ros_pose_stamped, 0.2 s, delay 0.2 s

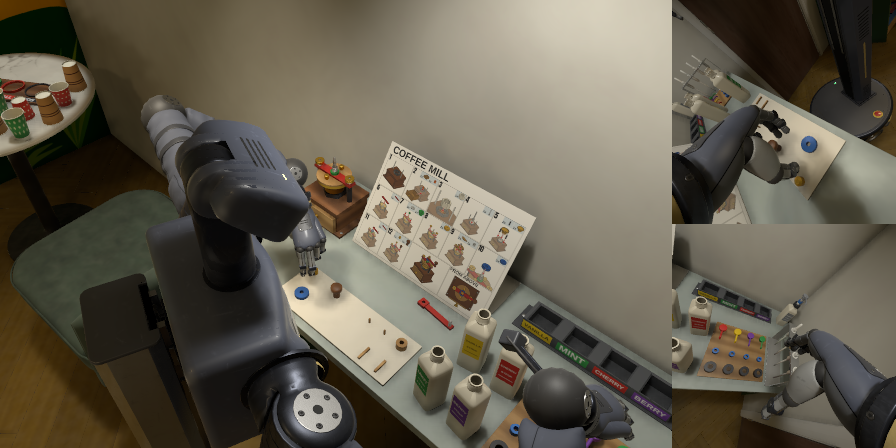R 440 -329 1140, 0 0 -100, 100 0 0, 96, tips 15 -12 123, 21 106 124, 4 106 125, -13 107 122, -28 104 102. L 270 347 904, -1 0 -100, 9 100 0, 48, tips 15 -15 125, 24 -78 125, 6 -79 125, -10 -41 66, -21 -39 59. Base. Camera -23 -544 1939, 28 66 -70, 91 -41 -1
right_pose: {position: {x: 0.4402, y: -0.3293, z: 1.1399}, orientation: {x: -0.707, y: -0.707, z: 0.000, w: 0.000}}
right_gripper: {position: 0.0960}
right_thumb: {thumb_x: 0.0149, thumb_y: -0.0120, thumb_z: 0.1231}
right_index: {index_x: 0.0211, index_y: 0.1056, index_z: 0.1242}
right_middle: {middle_x: 0.0039, middle_y: 0.1063, middle_z: 0.1253}
right_ring: {ring_x: -0.0125, ring_y: 0.1067, ring_z: 0.1216}
right_little: {little_x: -0.0281, little_y: 0.1044, little_z: 0.1022}
left_pose: {position: {x: 0.2697, y: 0.3475, z: 0.9044}, orientation: {x: -0.043, y: -0.999, z: 0.001, w: 0.004}}
left_gripper: {position: 0.0484}
left_thumb: {thumb_x: 0.0145, thumb_y: -0.0149, thumb_z: 0.1245}
left_index: {index_x: 0.0240, index_y: -0.0778, index_z: 0.1250}
left_middle: {middle_x: 0.0059, middle_y: -0.0787, middle_z: 0.1253}
left_ring: {ring_x: -0.0099, ring_y: -0.0406, ring_z: 0.0657}
left_little: {little_x: -0.0213, little_y: -0.0392, little_z: 0.0593}
base: {forward: 0.0000, left: 0.0000, turn_left: 0.000}

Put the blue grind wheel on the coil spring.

right_pose: {position: {x: 0.4405, y: -0.3292, z: 1.1399}, orientation: {x: -0.707, y: -0.707, z: 0.000, w: 0.000}}
left_pose: {position: {x: 0.2550, y: 0.3296, z: 0.8673}, orientation: {x: -0.081, y: -0.997, z: 0.002, w: -0.001}}
left_thumb: {thumb_x: 0.0146, thumb_y: -0.0148, thumb_z: 0.1245}
left_middle: {middle_x: 0.0058, middle_y: -0.0788, middle_z: 0.1253}
left_ring: {ring_x: -0.0100, ring_y: -0.0407, ring_z: 0.0654}
left_little: {little_x: -0.0211, little_y: -0.0391, little_z: 0.0593}
